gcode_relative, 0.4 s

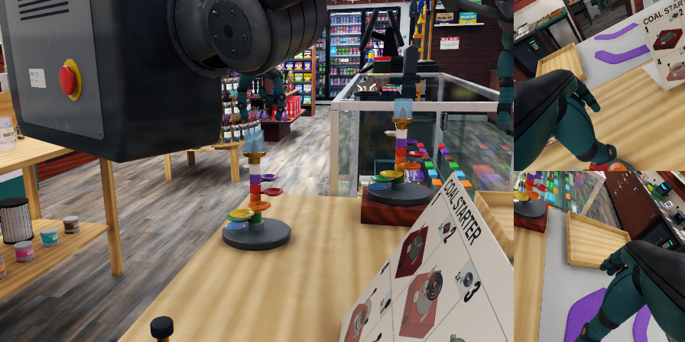R 404 -399 340, 0 0 -100, 100 0 0, 96, tips 15 -12 123, 21 106 124, 4 106 125, -13 107 122. L 363 70 314, -16 -9 -98, -50 86 0, 37, tips 15 -11 124, 15 -82 125, 7 -44 74, -10 -40 66. Base. Camera -326 -595 437, 69 68 -25, 70 -71 -2

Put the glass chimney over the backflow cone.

T2 G91 G1 X-22.4 Y-30.8 Z8.1
